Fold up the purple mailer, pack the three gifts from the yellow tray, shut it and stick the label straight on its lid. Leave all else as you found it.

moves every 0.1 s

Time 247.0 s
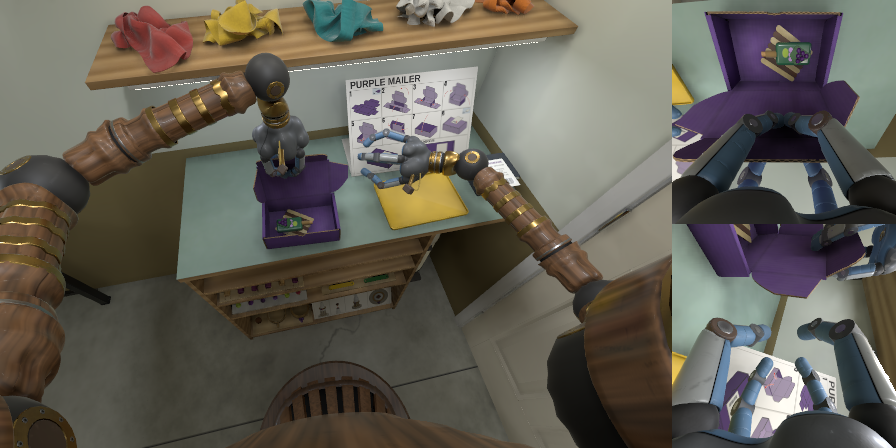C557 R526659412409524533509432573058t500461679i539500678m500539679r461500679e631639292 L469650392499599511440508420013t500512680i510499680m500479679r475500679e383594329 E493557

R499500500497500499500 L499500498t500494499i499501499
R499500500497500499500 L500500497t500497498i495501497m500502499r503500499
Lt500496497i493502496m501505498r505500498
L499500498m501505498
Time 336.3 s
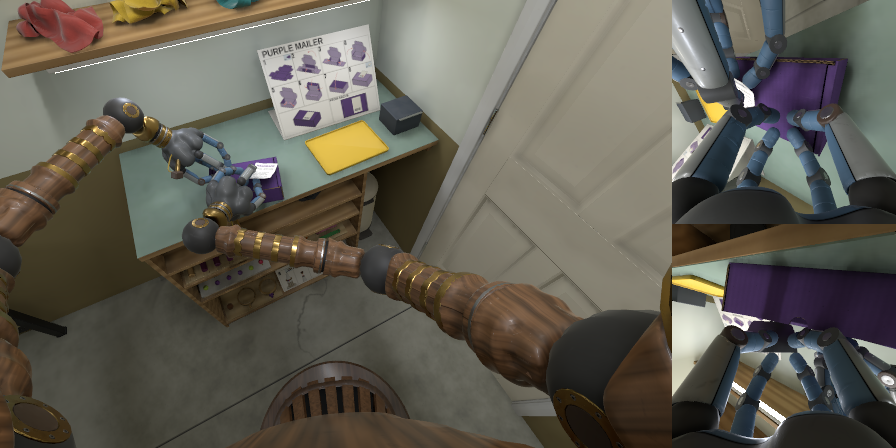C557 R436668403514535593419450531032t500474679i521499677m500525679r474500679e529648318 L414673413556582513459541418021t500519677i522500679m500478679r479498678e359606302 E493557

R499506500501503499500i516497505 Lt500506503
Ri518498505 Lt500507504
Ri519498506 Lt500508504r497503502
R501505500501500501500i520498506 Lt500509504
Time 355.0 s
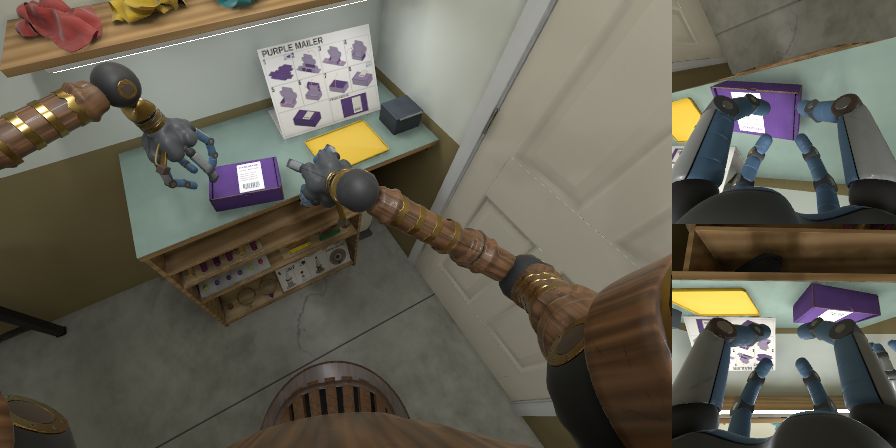C557 R486651389463561570417444505060t500460679i540500679m500540679r460500679e604648310 L407654393522597508449518416060t500540679i540500679m500460679r460500679e347579295 E493557

L457491483500500490500e482510463
L457491483500500490500e485510465
L460491484501500491500e489510471
L476494489500500494500e495508484
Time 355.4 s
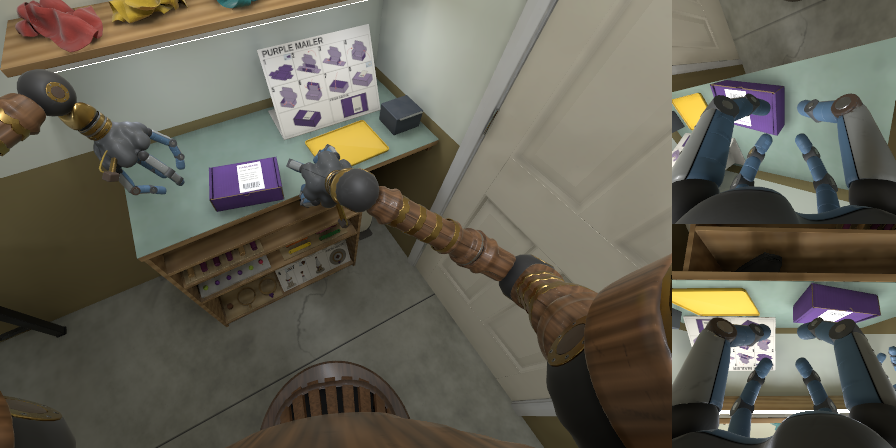C557 R486651390463561570417444505060t500460679i540500679m500540679r460500679e605648310 L389650386536593509453527416060t500540679i540500679m500460679r460500679e339584279 E493557

Le500502499
hold
hold
hold
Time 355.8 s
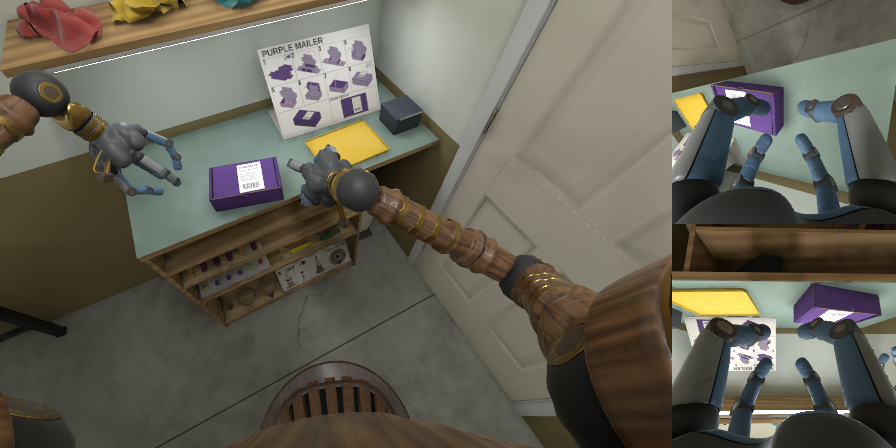C557 R486652390463561570417444505060t500460679i540500679m500540679r460500679e604648310 L389650386537593508452526416060t500540679i540500679m500460679r460500679e339584278 E493557

hold
hold
hold
hold
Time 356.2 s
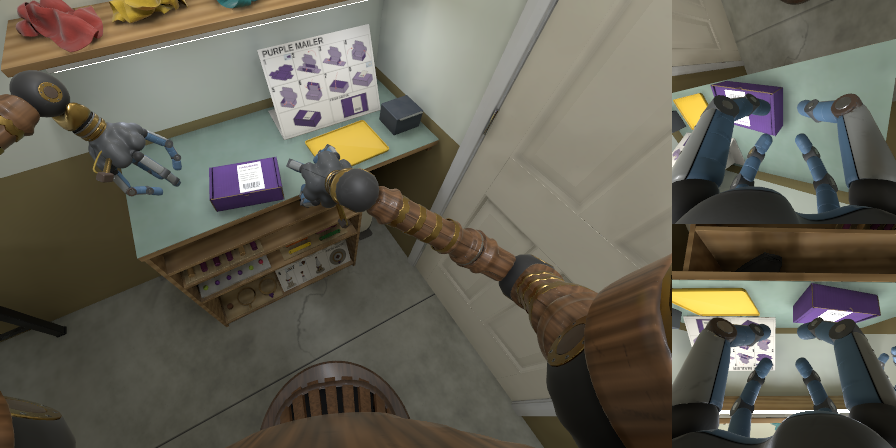C557 R486651390463561570417444505060t500460679i540500679m500540679r460500679e604648310 L389650386537593508452526416060t500540679i540500679m500460679r460500679e339584278 E493557

hold
hold
hold
hold
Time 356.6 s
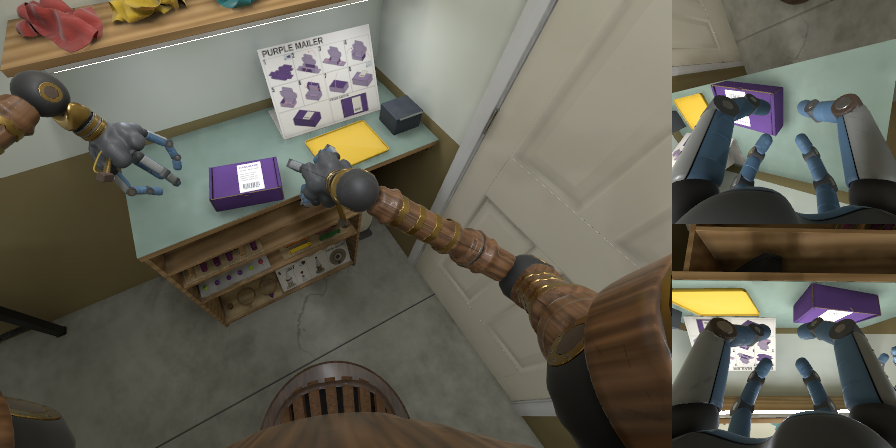C557 R486651390463561570417444505060t500460679i540500679m500540679r460500679e604648310 L389650386537593508452526416060t500540679i540500679m500460679r460500679e339584278 E493557

hold
hold
hold
hold
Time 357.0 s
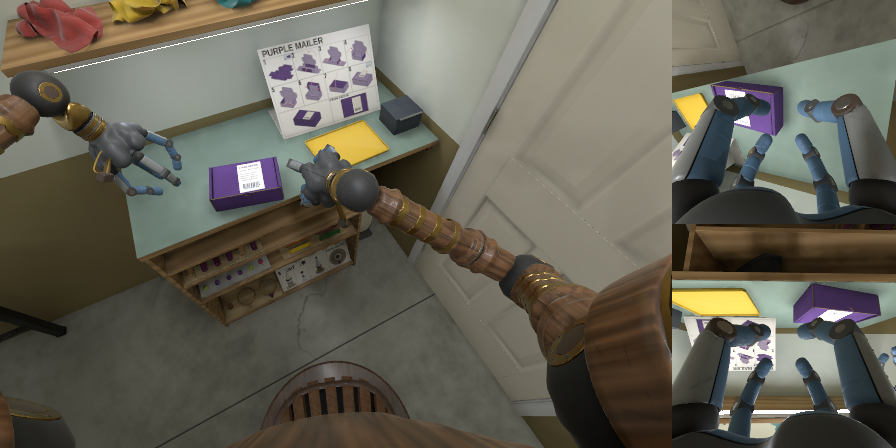C557 R486651390463561570417444505060t500460679i540500679m500540679r460500679e604648310 L389650386537593508452526416060t500540679i540500679m500460679r460500679e339584278 E493557

done
